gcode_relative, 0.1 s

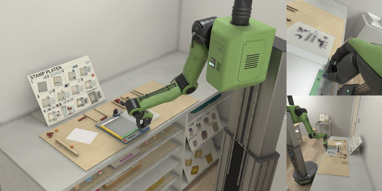R 243 -430 54, 3 -21 -98, -94 -34 4, 19, tips 15 30 124, 24 64 126, 6 63 125, -10 43 56. Base. Camera 802 947 1067, -33 -81 -49, -93 37 2

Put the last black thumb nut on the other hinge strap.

G91 G1 X0.0 Y-0.5 Z0.1 A2.9 B0.9 C7.2 S23.1
M100 (thumb) 0.2 -1.7 0.0
M100 (index) 0.2 1.2 0.0
M100 (middle) 0.0 1.2 0.1
